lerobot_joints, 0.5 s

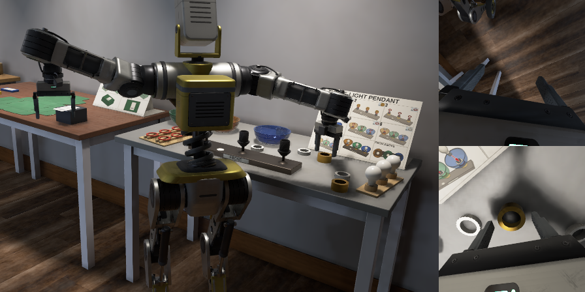R joints 104 133 -112 105 -103 81 -135, 116 -590 45, 0 0 -100, -94 -34 0, 80. L joints 41 121 -48 121 108 -76 7, 250 470 197, 0 0 -100, 0 100 0, 110. Torso joints 402. Base. Camera -1390 388 599, 90 -30 -30, -30 -95 5
{"right_j1.pos": 104.3, "right_j2.pos": 133.0, "right_j3.pos": -112.4, "right_j4.pos": 105.1, "right_j5.pos": -102.6, "right_j6.pos": 81.5, "right_j7.pos": -135.1, "right_grip.pos": 73, "left_j1.pos": 41.1, "left_j2.pos": 120.7, "left_j3.pos": -48.4, "left_j4.pos": 121.3, "left_j5.pos": 108.2, "left_j6.pos": -76.1, "left_j7.pos": 7.2, "left_grip.pos": 100, "t1.pos": 402.1, "forward.pos": 0.0, "left.pos": 0.0, "turn_left.pos": 0.0}

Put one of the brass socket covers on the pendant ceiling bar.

{"right_j1.pos": 105.3, "right_j2.pos": 132.6, "right_j3.pos": -116.4, "right_j4.pos": 103.6, "right_j5.pos": -103.8, "right_j6.pos": 78.3, "right_j7.pos": -135.2, "right_grip.pos": 73, "left_j1.pos": 41.0, "left_j2.pos": 120.6, "left_j3.pos": -48.4, "left_j4.pos": 121.3, "left_j5.pos": 108.2, "left_j6.pos": -76.0, "left_j7.pos": 7.2, "left_grip.pos": 100, "t1.pos": 402.3, "forward.pos": 0.0, "left.pos": 0.0, "turn_left.pos": 0.0}
